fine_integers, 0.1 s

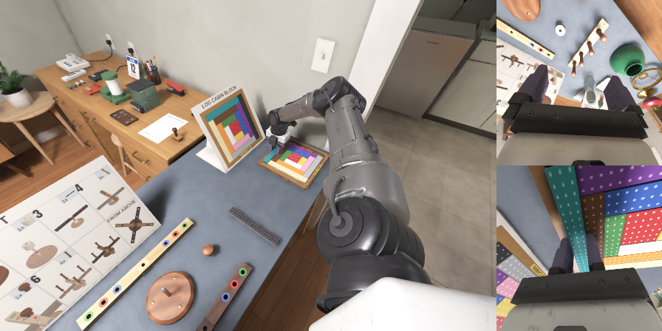R 191 -820 36, 0 0 -100, -90 43 0, 24. L 479 42 335, 0 0 -100, 0 100 0, 94. Base. Head -79 47. Camera 175 -78 711, 13 -67 -73, -98 -19 0
19091,-82020,3602,-16741,26570,14,2424,47934,4236,33454,6,-31412,9,9400,0,0,0,-13763,8220

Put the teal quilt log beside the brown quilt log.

19093,-82017,3603,-16739,26570,16,3656,47935,4234,33456,6,-31412,9,9400,-9,-20,-1,-13756,8222
